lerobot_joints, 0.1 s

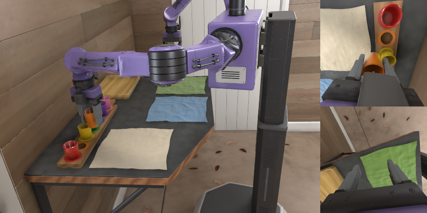R joints 165 19 -2 120 -11 -54 -69, 427 -303 142, 0 0 -100, -100 -8 0, 70. L joints 128 77 49 99 66 102 -103, 477 442 109, 0 -1 -100, 100 0 0, 47. Torso joints 750. Base. Camera -89 1148 540, 36 -83 -42, -93 -36 -8
{"right_j1.pos": 165.1, "right_j2.pos": 19.1, "right_j3.pos": -1.6, "right_j4.pos": 120.2, "right_j5.pos": -11.0, "right_j6.pos": -54.2, "right_j7.pos": -68.7, "right_grip.pos": 74, "left_j1.pos": 127.9, "left_j2.pos": 76.8, "left_j3.pos": 48.8, "left_j4.pos": 98.9, "left_j5.pos": 66.2, "left_j6.pos": 102.0, "left_j7.pos": -103.2, "left_grip.pos": 50, "t1.pos": 749.8, "forward.pos": 0.0, "left.pos": 0.0, "turn_left.pos": 0.0}

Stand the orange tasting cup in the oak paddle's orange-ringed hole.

{"right_j1.pos": 165.0, "right_j2.pos": 19.1, "right_j3.pos": -1.5, "right_j4.pos": 120.1, "right_j5.pos": -11.0, "right_j6.pos": -54.2, "right_j7.pos": -68.7, "right_grip.pos": 74, "left_j1.pos": 124.6, "left_j2.pos": 73.2, "left_j3.pos": 50.2, "left_j4.pos": 89.3, "left_j5.pos": 68.4, "left_j6.pos": 101.0, "left_j7.pos": -107.7, "left_grip.pos": 47, "t1.pos": 749.8, "forward.pos": 0.0, "left.pos": 0.0, "turn_left.pos": 0.0}
